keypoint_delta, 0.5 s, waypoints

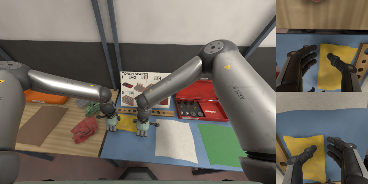R 30 629 258, 0 100 0, -14 0 -99, 28, tips 0 -24 145, 23 22 147, 0 22 146, -23 22 147. L -162 629 288, 0 100 0, 14 0 99, 28, tips 0 24 145, 23 -22 147, 0 -22 146, -23 -22 146. Base. Head 0 45. Camera 672, 0 71 70, 100 0 0

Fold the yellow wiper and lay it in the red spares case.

R501524500500500505499500496t500500500i500500499m500500500r500500500 L501525500499500497500500506t500500500i500500499m500500500r500499500 B500500500
